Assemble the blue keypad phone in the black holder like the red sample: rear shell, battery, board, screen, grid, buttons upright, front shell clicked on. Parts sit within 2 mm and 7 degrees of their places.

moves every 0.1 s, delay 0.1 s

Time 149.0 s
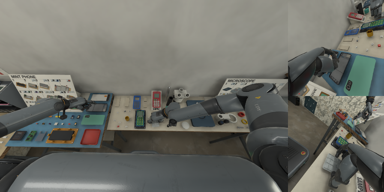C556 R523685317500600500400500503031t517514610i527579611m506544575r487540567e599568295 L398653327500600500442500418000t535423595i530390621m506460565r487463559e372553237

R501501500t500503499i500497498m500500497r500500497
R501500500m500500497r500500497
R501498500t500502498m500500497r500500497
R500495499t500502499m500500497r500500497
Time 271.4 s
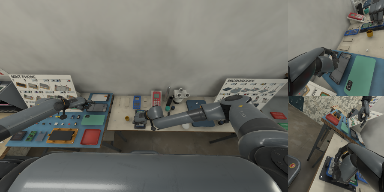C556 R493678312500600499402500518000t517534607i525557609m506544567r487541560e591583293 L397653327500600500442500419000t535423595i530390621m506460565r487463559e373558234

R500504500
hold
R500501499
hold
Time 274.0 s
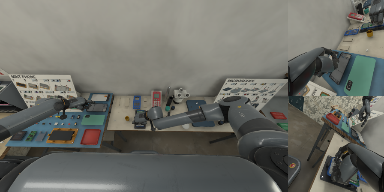C556 R493679311500600499402500518006t518530607i525561609m506544567r487541560e591584293 L397653327500600500442500419000t535423595i530390621m506460565r487463559e373558234

hold
hold
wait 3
Ri500500501
hold
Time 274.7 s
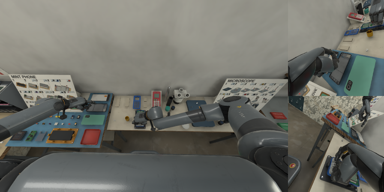C556 R493679311500600499402500518007t518530607i525562609m506544567r487541560e591584293 L397653327500600500442500419000t535423595i530390621m506460565r487463559e373558234

Ri500499500
hold
hold
Rt499500500
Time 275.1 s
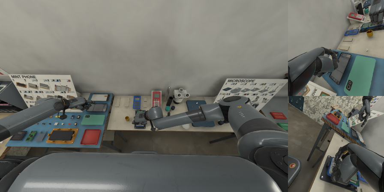C556 R493679312500600499402500518007t518529608i525561609m506544567r487541560e591584293 L398653327500600500442500419000t535423595i530390621m506460565r487463559e373558234

R500498500t499497500i500503500m500500502r500500502
R501490500i500504500m500500505r500499504
R501480501500501500500t500499500m500500506r500499505
R503468501500504500500i500501500m500500505r500499504
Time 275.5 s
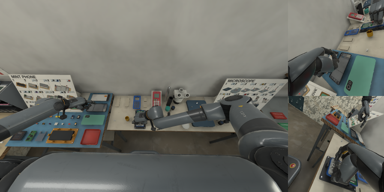C556 R493676311500600499402500518010t517527607i525564609m506543570r487540562e591583293 L398653327500600500442500419000t535423595i530390621m506460565r487463559e373558234

R507464501500509500500m500500503r500500503
R516470502500518500500m500500502
R523480504500526500500
R527491505500529500500e523516462
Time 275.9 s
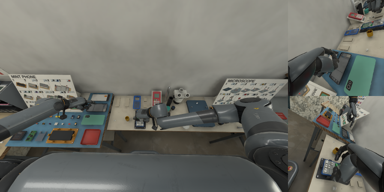C556 R497663312500600499405500533010t517528607i526564609m506543574r487540566e600579288 L398653327500600500442500419000t535423595i530390621m506460565r487463559e373558234

R527498504500530500500e518516463
R526501504500530499500
R526502505500530499500
R526501505501530500500
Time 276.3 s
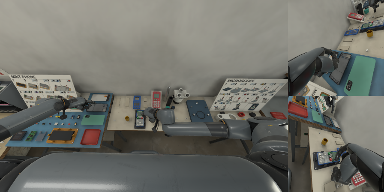C556 R510661314500600499433501574010t517528607i526564609m506543574r487540566e608586272 L397653327500600500442500419000t535423595i530390621m506460565r487463559e373558234

R527501504501531499500
R528501504500531499500e502510478
R527501504500530500500e500509482
R526501505500530499500e498510484
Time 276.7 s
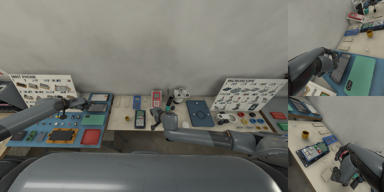C556 R522661316499600499473500596010t517528607i526564609m506543574r487540566e610591261 L397653327500600500442500419000t535423595i530390621m506460565r487463559e373558235

R526501505500530499500e496511486
R527501504500530499500e495511487
R526502504500530499500e493512488
R527501504500531499500e491512490
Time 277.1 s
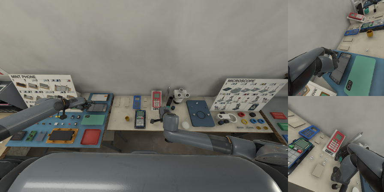C556 R534661318499600500517500598010t517528607i526564609m506543574r487540566e610595254 L398653327500600500442500419000t535423595i530390621m506460565r487463559e373558234

R527501504500530499500e490512492
R527501505500530499500e489513493
R526501505499530499500e488513495
R526502504499530499500e487512496
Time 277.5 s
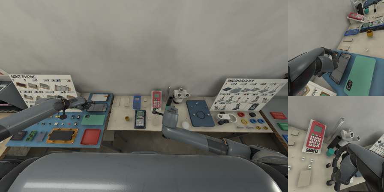C556 R546661320499600500559500581010t517528607i526564609m506543574r487540566e606600250 L397653327500600500442500419000t535423595i530390621m506460565r487463559e373558234

R527502504500530499500e487512497
R527501504500530499500e486512497
R526501504499530499500e485512499
R526503505499530499500e484511501
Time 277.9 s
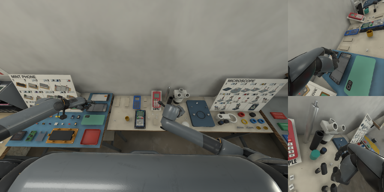C556 R557661322500600500589500546010t517528607i526564609m506543574r487540566e601605248 L397653327500600500442500419000t535423595i530390621m506460565r487463559e373558234

R525510505499529499500e484511501
R522525504500525499500e483511501
R517538502500519499500e484510502
R510540501500511500500e487507502
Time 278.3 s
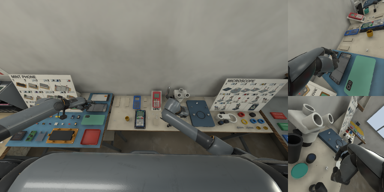C556 R568669324500600500600500507010t517528607i526564609m506543574r487540566e594610248 L398653327500600500442500419000t535423595i530390621m506460565r487463559e373558234

R504532501500504500500e491505502
R501523500e494503502
R500514500e497501501
R500506500501500500500
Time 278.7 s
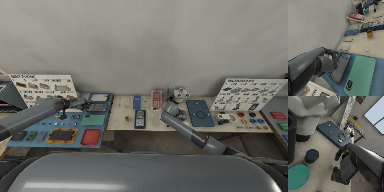C556 R570682324500600499600500501010t517528607i526564609m506543574r487540566e590612249 L397653327500600500442500419000t535423595i530390621m506460565r487463559e373558234

hold
hold
hold
R500501499500502500500
R500503497500504500500
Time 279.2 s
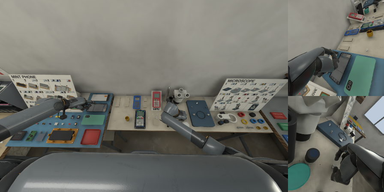C556 R570683324500600500600500500010t517528607i526564609m506543574r487540566e589612249 L397653327500600500442500419000t535423595i530390621m506460565r487463559e373558234

R500504496500504500500
R500504498
R500505499500501500500
R500506500
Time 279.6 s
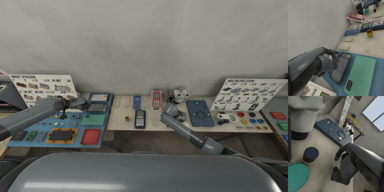C556 R570684323500600500600500496010t517528607i526564609m506543574r487540566e588613249 L398653327500600500442500419000t535423595i530390621m506460565r487463559e373558234

R500506500
R500505500
R500505500
R500506500
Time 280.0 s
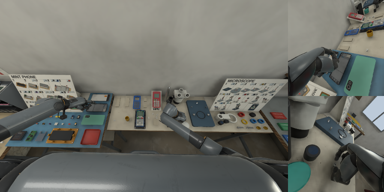C556 R570687323500600500600500495010t517528607i526564609m506543574r487540566e587613249 L398653327500600500442500419000t535423595i530390621m506460565r487463559e373558234

R500506500
R500500500
Rt500501501
hold
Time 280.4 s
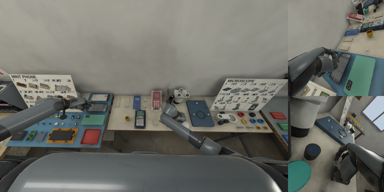C556 R570688323500600500600500495010t517528607i526564609m506543574r487540566e587613249 L398653327500600500442500419000t535423595i530390621m506460565r487463559e373558235

hold
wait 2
R500499500
R500497500t501499500
hold
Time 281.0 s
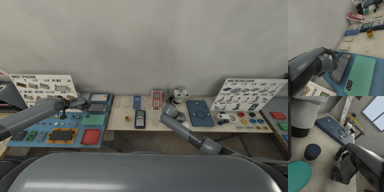C556 R570687323500600500600500495009t517529608i526564609m506543574r487540566e587613249 L398653327500600500442500419000t535423595i530390621m506460565r487463559e373558234

hold
hold
R501500499t499505500i499495500
R502500499
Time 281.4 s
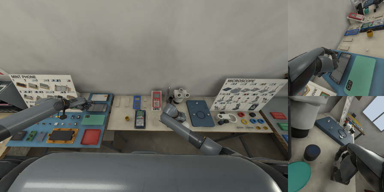C556 R570687323500600500600500495009t518528608i526564609m506543574r487540566e587613249 L398653327500600500442500419000t535423595i530390621m506460565r487463559e373558234

hold
Rt500502500i499495500
Rt500502500i499495500
Ri499495500
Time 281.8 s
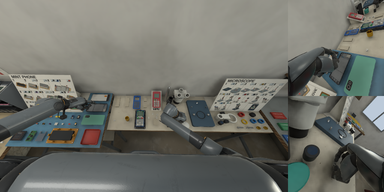C556 R570687323500600500600500495002t517533608i525559609m506543574r487540566e587613249 L397653327500600500442500419000t535423595i530390621m506460565r487463559e373558234

Rt501499499i500499499
Rt501502498i500498498m500500498r500500498
Rm500500497r500500497
Rt501504499i500497499
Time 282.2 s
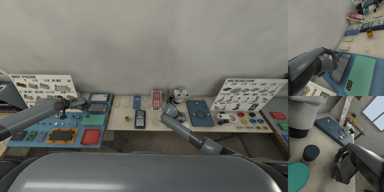C556 R570687323500600500600500495001t517532607i525556609m506543574r487540565e587613249 L397653327500600500442500419000t535423595i530390621m506460565r487463559e373558234

Rt500504499m500500497r500500497
Rm500500497r500500497
Rm500500497
Rm500500497r500501498
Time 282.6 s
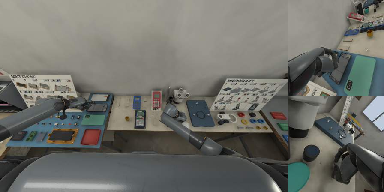C556 R570687323500600500600500495001t517533608i525556609m506544570r487540562e587613249 L398653327500600500442500419000t535423595i530390621m506460565r487463559e373558234

R500499500
R500498500
R500497500
R500495500
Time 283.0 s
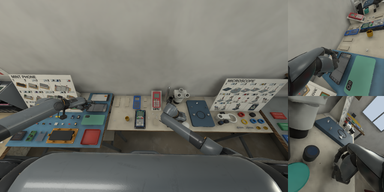C556 R570686323500600500600500495000t517533608i525556609m506544567r487541560e587613248 L397653327500600500442500419000t535423595i530390621m506460565r487463559e373558234

R500491500
R500486500500499500500
R498475500500497500500
R494464500500494500500
